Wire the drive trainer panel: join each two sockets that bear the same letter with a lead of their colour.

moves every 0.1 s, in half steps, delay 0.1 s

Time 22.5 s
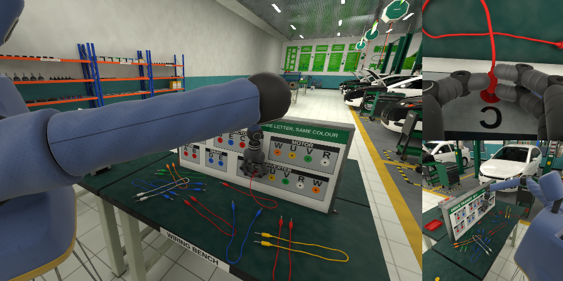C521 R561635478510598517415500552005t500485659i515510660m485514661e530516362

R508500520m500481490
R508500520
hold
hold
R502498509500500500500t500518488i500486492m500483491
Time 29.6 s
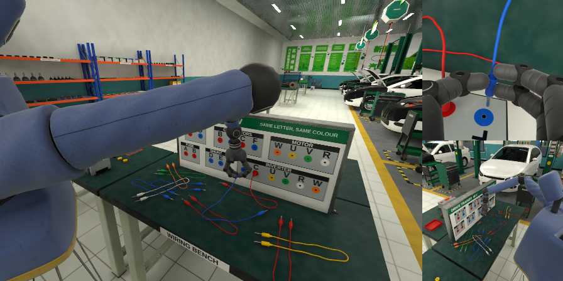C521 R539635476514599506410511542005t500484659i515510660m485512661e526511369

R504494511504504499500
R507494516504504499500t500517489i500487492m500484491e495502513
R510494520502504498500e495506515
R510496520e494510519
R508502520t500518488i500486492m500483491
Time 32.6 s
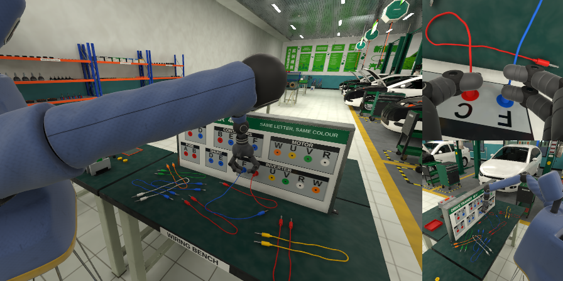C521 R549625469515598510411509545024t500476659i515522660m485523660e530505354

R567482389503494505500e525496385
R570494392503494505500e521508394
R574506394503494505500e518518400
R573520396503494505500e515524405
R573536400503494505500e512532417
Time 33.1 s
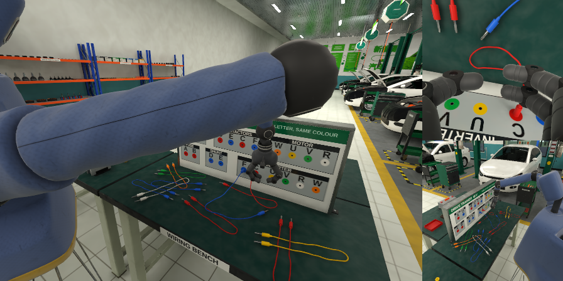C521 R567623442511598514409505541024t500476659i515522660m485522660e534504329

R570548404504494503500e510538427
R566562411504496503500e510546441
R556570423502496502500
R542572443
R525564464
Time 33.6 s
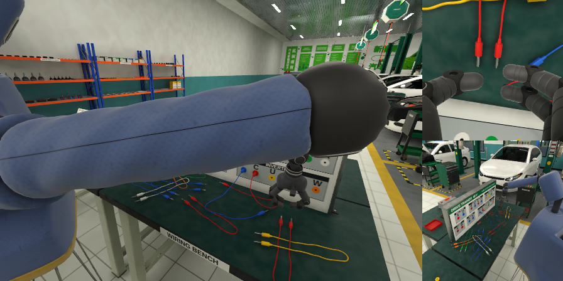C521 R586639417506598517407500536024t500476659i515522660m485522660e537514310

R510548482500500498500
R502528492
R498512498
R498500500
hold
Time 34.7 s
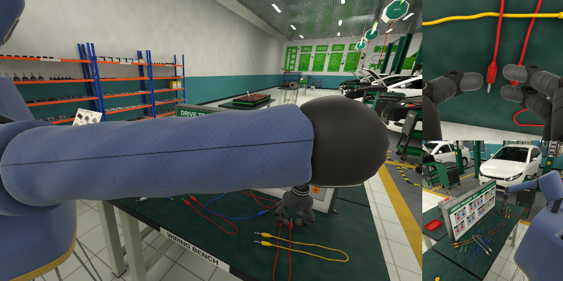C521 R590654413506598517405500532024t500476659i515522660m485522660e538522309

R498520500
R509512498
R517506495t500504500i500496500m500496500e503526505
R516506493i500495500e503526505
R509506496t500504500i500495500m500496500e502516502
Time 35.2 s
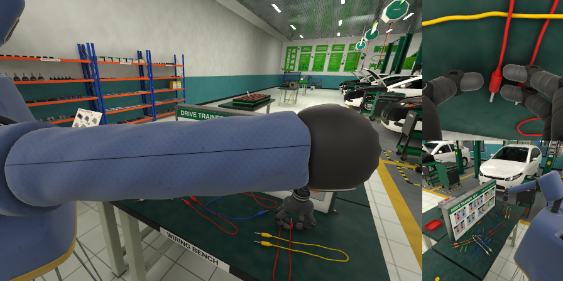C521 R592659413505598517405500532022t500477659i515521660m485521660e538526311

R504502499t500503500i500495500m500496500e501510504
R498502500t500503500i500495500m500496500e501510504
R496502499t500503500i500495501m500496501e501510504
Rt500504500i500496501m500496501e501512504
Rt500499500i500501501m500495500
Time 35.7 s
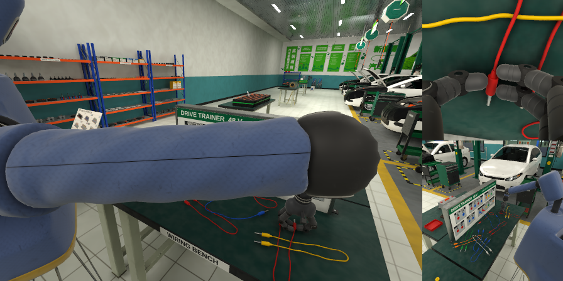C521 R594661412506598517405500532009t500483659i515513659m485515660e539528311

R498502500t500500499i500500501m500499499
Rt500508495i500494497m500494496
Rt500516491i500488494m500489493
R498498500t500520488i500485492m500484491
R496488499
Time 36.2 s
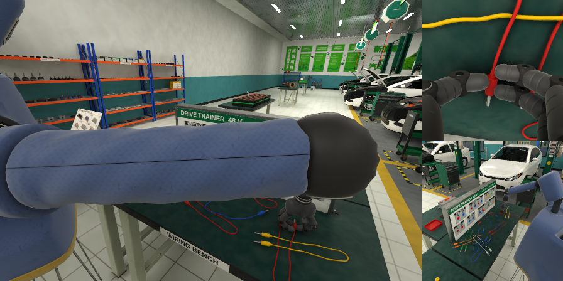C521 R594661412506598517405500532006t500484658i515511659m485513660e539528311

R494474497i500485492
R494464497t500517490i500487494m500485493
R497456495t500514491i500489495m500487493
R496440491m500487493
R494418487t500515491e493460482
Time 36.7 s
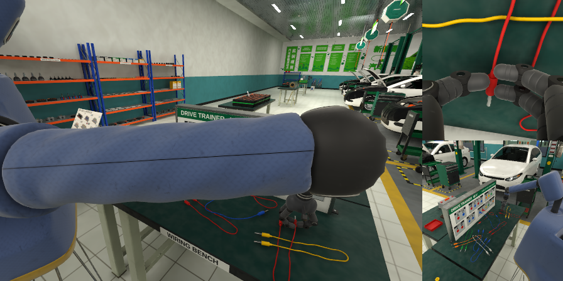C521 R593655411506598518405500532005t500485659i515511660m485513660e538525308

R495388485t500516490i500488493m500486492e490444480
R495366483t500518489i500486493m500484492e486436477
R498354481t500519487i500485491m500483490e483434474
R498350481t500520487i500484491m500482490e481434482
R497348483t500520486e480434488
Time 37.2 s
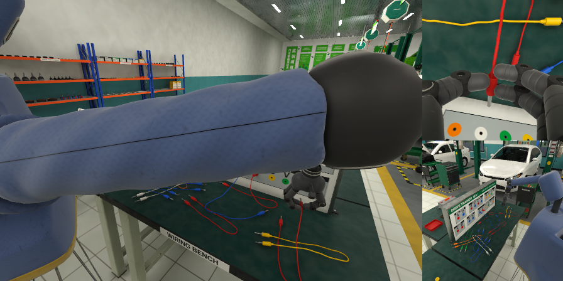C521 R593621406506598518405500532004t500485659i515510660m485513661e533505297

R497346485498502502500e479434494
R495346485e478432500
R493346484498502502500e475432501
R489348484e475434505
R485348485498502502500e472434509
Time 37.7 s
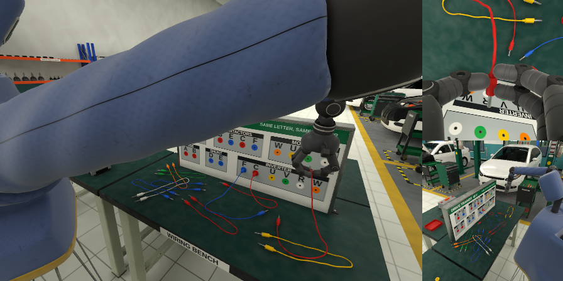C521 R592580401506598518406500533004t500485659i515510660m485513661e526486293

R480348486e471434513
R476346487e468432516
R470348488498502502500e464426519
R462350488e449410523
R453352489e434394526
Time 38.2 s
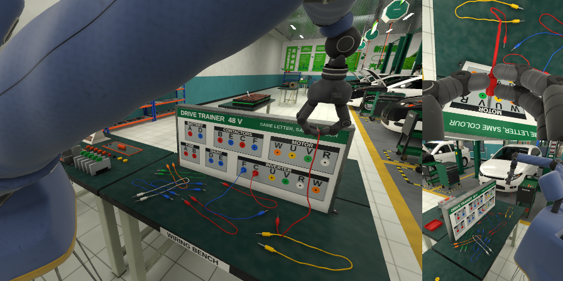C521 R588544397506598517406500534004t500485659i515510660m485513661e518470293

R445354489e421390527
R434358491498502500500e416394524
R424366491e412402521
R409378494498502502500e411410515
R396390498e411420509
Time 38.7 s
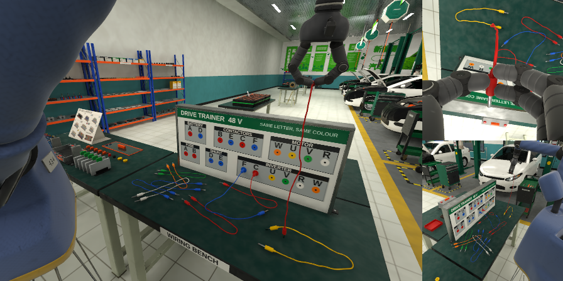C521 R572506394506598516407500535004t500485659i515510660m485513661e495442296

R381408505498502502500e417434498
R367430513e421446488
R357456523e423454479
R353482530498500502500e444472473
R354508538498502502500e479494471
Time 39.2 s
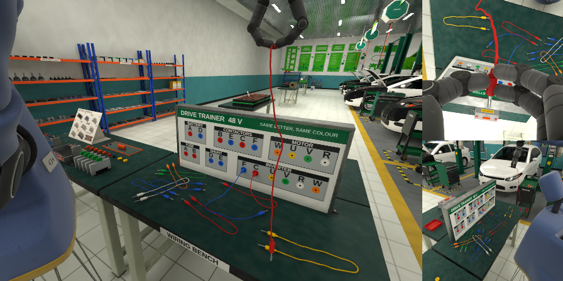C521 R540485395507599515407500537004t500485659i515510660m485513661e471424292

R362530546e505508474
R376548551e522516484
R388558553501500504500e544528496
R395570559501502504500e555532511
R395580565
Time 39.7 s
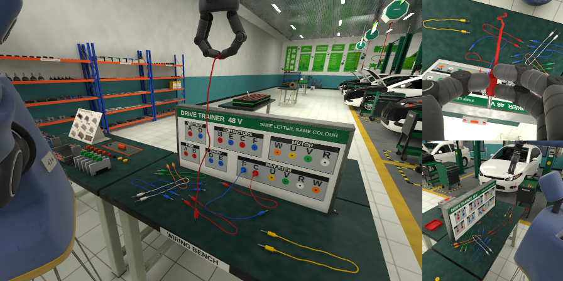C521 R505494407507599514408501538004t500485659i515510660m485513661e470424288

R398590572
R406598573500500502500e552524557
R415604577e549522571
R423606581502502502500e549526581
R431610582e549532591
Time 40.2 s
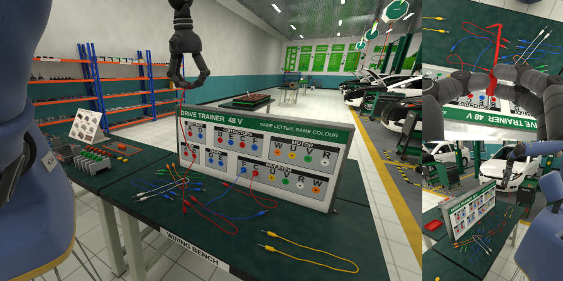C521 R478522428507599512408502540004t500485659i515510660m485513661e483429308

R439612582e547534603
R445614585502500502500e543538612
R450616588502502502500e538542620
R456616589e533548623
R462616590e529554624
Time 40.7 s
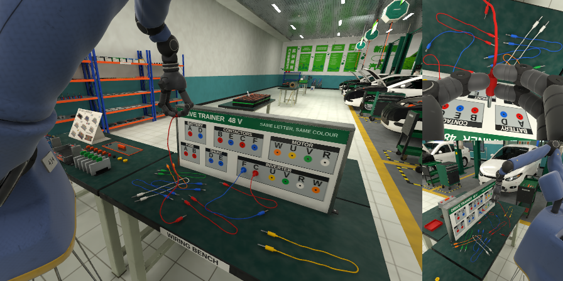C521 R465550448507599511409501541004t500485659i515510660m485513661e489436334

R468618591e522562625
R474618591504502501500e518568624
R479618594e514574623
R483618595502502500500e509580622
R487618597e505586617
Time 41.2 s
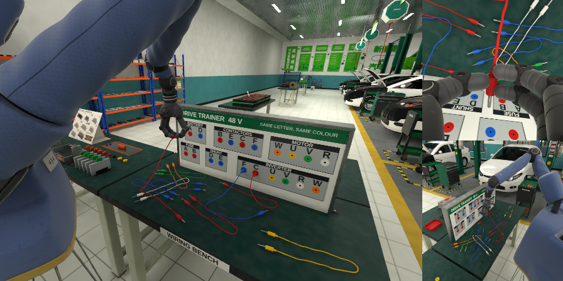C521 R458581472506599511409501542004t500485659i515510660m485513661e493450369

R493616598e500590612
R499616600e496592605
R505614599e490596600
R511610600e488598593
R515604599e483596586
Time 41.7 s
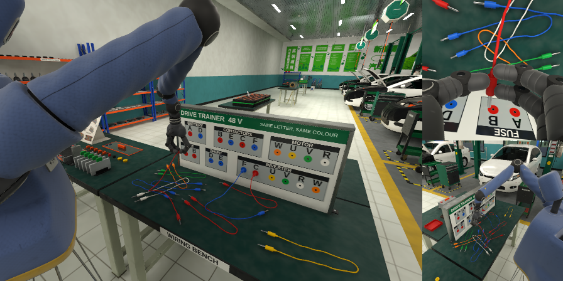C521 R458613498506599510410501543004t500485659i515510660m485513661e490473400

R518588587e484586570
R517568571e485572556
R514544552e497562534
R511526535e504552521
R506512520
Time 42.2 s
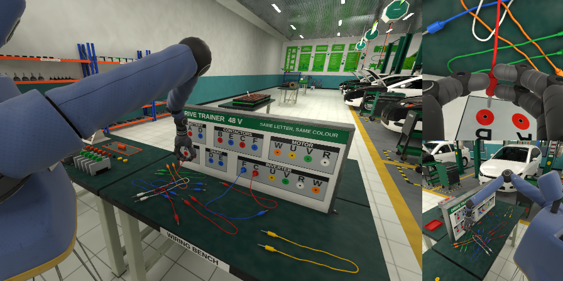C521 R463635520506599511410500543004t500485659i515510660m485513661e485495418

Rt500517489i500487493m500484492
Rt500515491i500489494m500486493
hold
Rt500516490
hold
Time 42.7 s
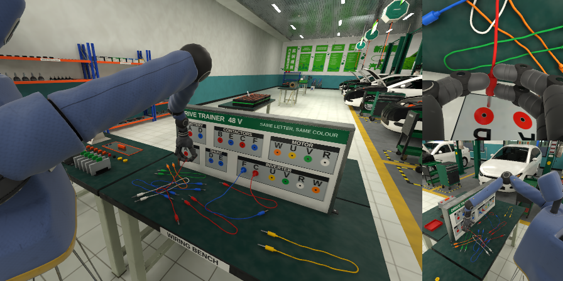C521 R464636522506599512410500543004t500485659i515510660m485513661e486496418

hold
R500500498
hold
hold
R501494506498504502500
R506492513495508503500
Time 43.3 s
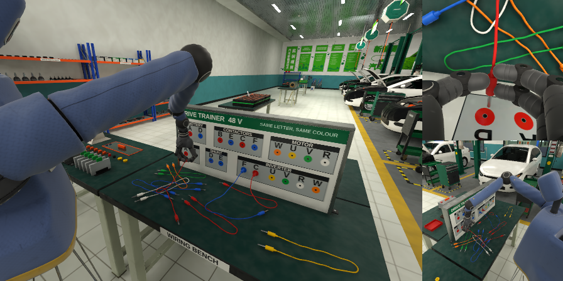C521 R464636521506599512410500543004t500485659i515510660m485513661e486496418

R508492520495508503500
R512494523496506501500e497530516
R511500518e504538513
R509504516e502532511
R509502518
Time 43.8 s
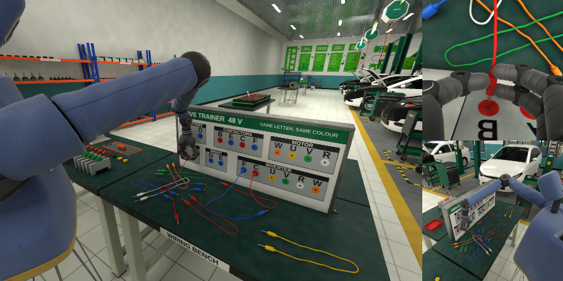C521 R467635527504600508412500548004t500485659i515510660m485513661e485501421

R510496520
R510498520
R514496523t500517489i500488493m500485492
R514498523t500519488i500486492m500484491
R515498525t500520487i500485491m500482490e495530513
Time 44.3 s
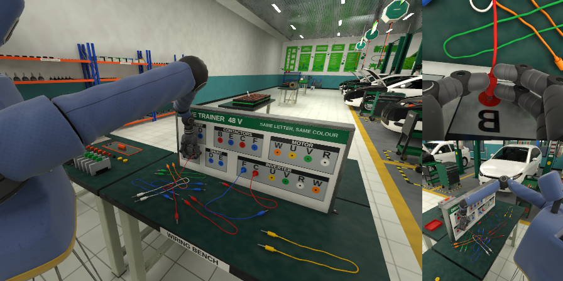C521 R470635531504600508412500548004t500485659i515510660m485513661e483504424

R512498523t500521485i500484490m500481489e500534510
R511498518e500528508
R510498520
hold
R511498518
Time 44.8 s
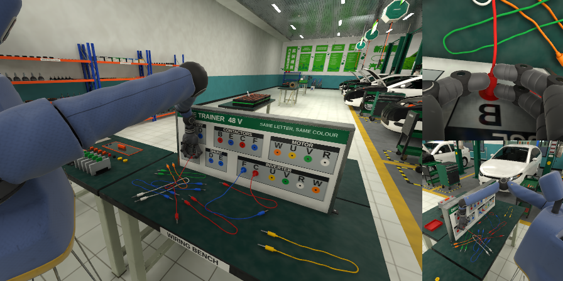C521 R471635533504600508412500548004t500485659i515510660m485513661e483509425

hold
R509498516t500521486m500482489
R504498509t500514490i500491494m500488492
R498498502t500501497i500503498m500500497
R498496500t500492501i500512500m500509499
R496494499t500490501i500513501m500510500
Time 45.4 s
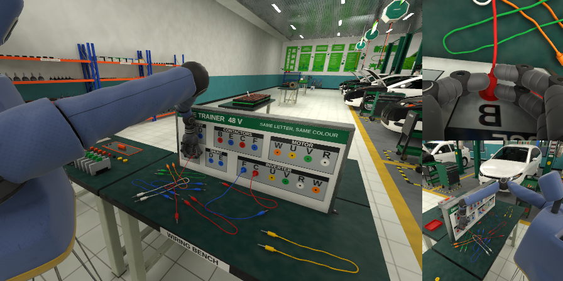C521 R471635533505600508412500548006t500484658i515512658m485514660e484509425

R494488491t500491502m500511501
R491482482t500497499i500504501m500509501
R496474469m500503500
R502466458t500501499m500499500
R517456444m500497500
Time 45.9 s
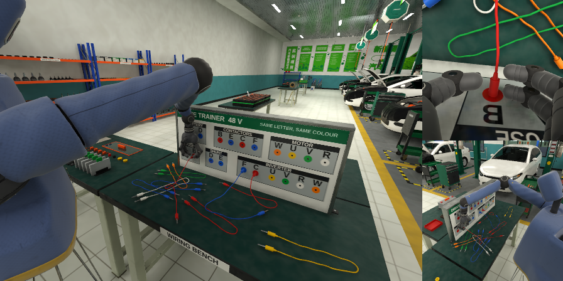C521 R471630527505600508412500548026t500476658i515523660m485525660e488504419

R532448431e545456439
R549444418500502502500e554452423
R561444410502502500500e561456410
R572450406e562462404
R578458405500502500500e558468403
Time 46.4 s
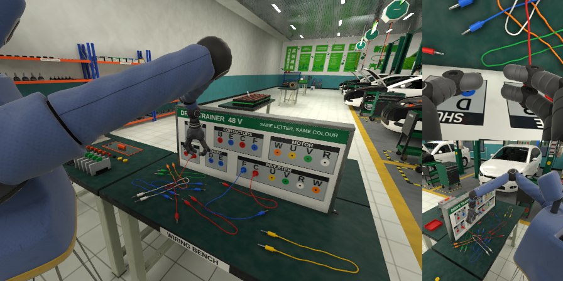C521 R483618508505599510413500548024t500476658i515523660m485523660e500493402

R584468406500502500500e554476403
R584478406500502498500e552484402
R585486409500502498500e548492403
R587494409500502498500e545498405
R587508409500502498500e543506407
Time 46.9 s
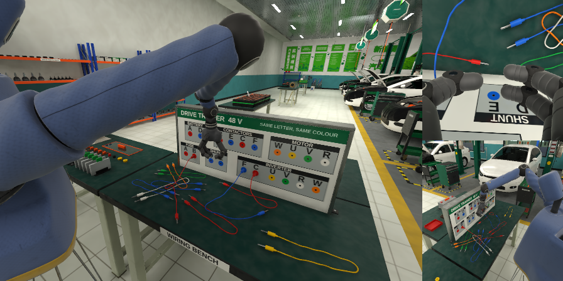C521 R507612482506599512413500550024t500476658i515523660m485522660e515485374

R587514411502502498500e539510408
R586524413502502498500e536518411
R584530415500502498500e535524417
R582542416500504498500e534532421
R579552418502502498500e531540425
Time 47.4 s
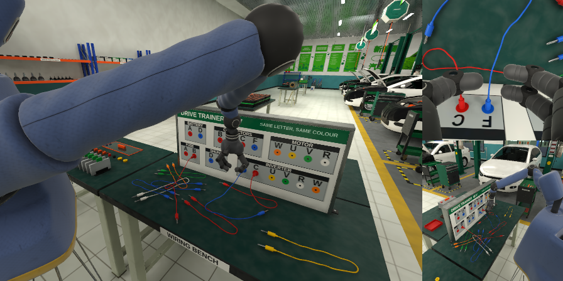C521 R534620456508599514415500552024t500476659i515523660m485522660e527490344

R576560423502502498500e528544432
R574566425e532566431
R566572434501502496500e533582435
R559578440
R543572456
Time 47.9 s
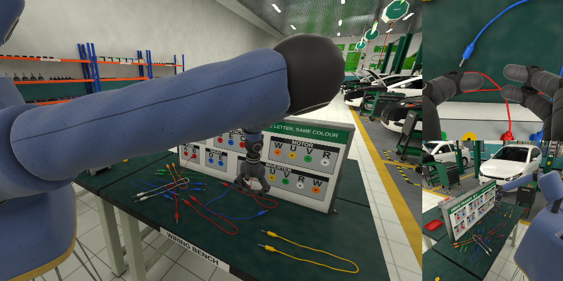C521 R552637438509598515415500553024t500476659i515523660m485522660e534503328

R528562471
R513546484
R504530493e508536491
R500512498
hold
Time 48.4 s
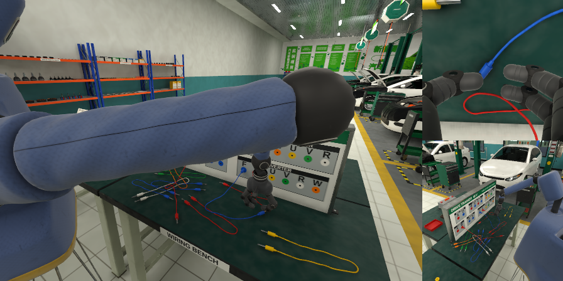C521 R558651432509598515415500553024t500476659i515523660m485522660e537514323

hold
hold
hold
hold
R496496501
R496494501
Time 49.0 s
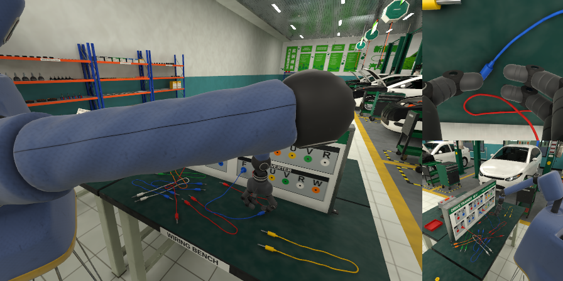C521 R558651432510598515415500553024t500476659i515523660m485522660e537515323

hold
hold
hold
R502502502500518500500
R506508503500536500500
R506514501500542500500
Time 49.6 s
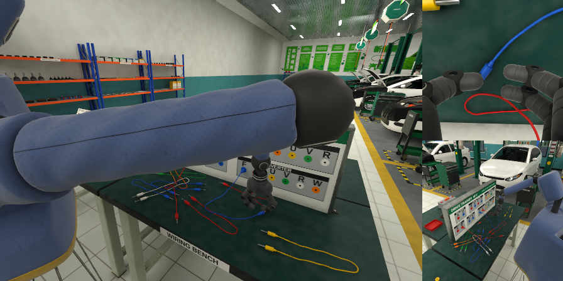C521 R559651433511598514421500561024t500476659i515523660m485522660e537517324

R506516499500542500500
R504516501500534498500
R502516500500522498500e502516513
R500520500500510500500
R498518502500504500500t500503500i500496500m500496500
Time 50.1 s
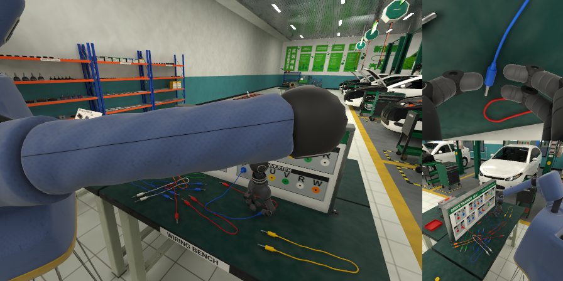C521 R561656432514598511441500581024t500476659i515523660m485522660e538521327

R498516502t500504500i500495500m500495500
R498512502t500504500i500495500m500495500
R496510499t500504500i500495500m500495500
R496506499t500503500i500495500m500495500
R496504499t500503500i500495500m500495500
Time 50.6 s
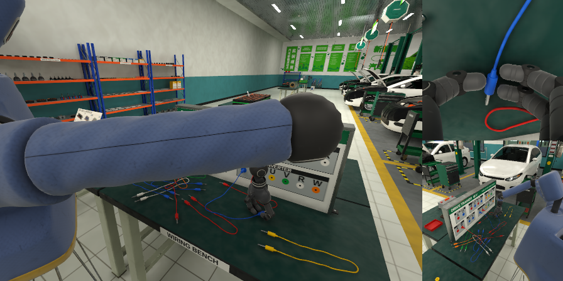C521 R561661433514598511443499582013t500481659i515516660m485516660e538524328

Rt500504500i500496501m500495500
Rt500499500i500496501m500495500
Rt500503498i500498500m500497498
Rt500512493i500492496m500491494
Rt500519488i500487493m500486491
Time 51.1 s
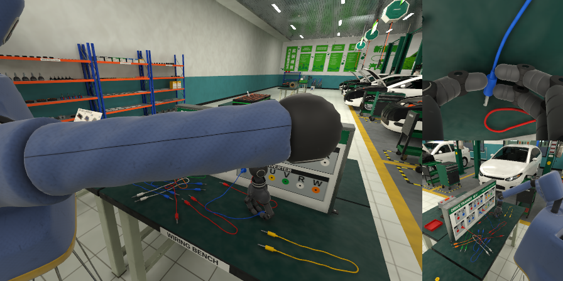C521 R561661433514598511443499582008t500482659i515512659m485511660e538524328

R498500500t500520488i500486493m500484491
R496490501i500486493
R491480502500500500500m500483490
R485468503m500483491
R480462506t500515491i500489495m500486493
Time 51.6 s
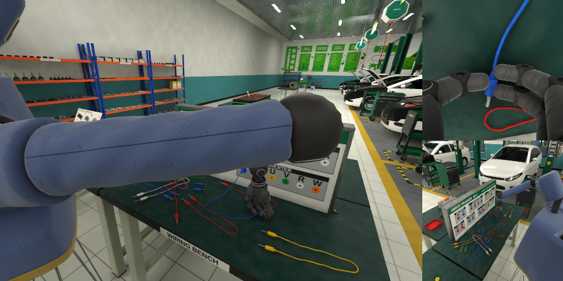C521 R560660433514598511443499582005t500484658i515511659m485512660e538523328

R472452517i500490495e496478509
R466442530e494470521
R458426547500496500500e490460531
R458412559500488502500e486452540
R463398566498476502500e483446544
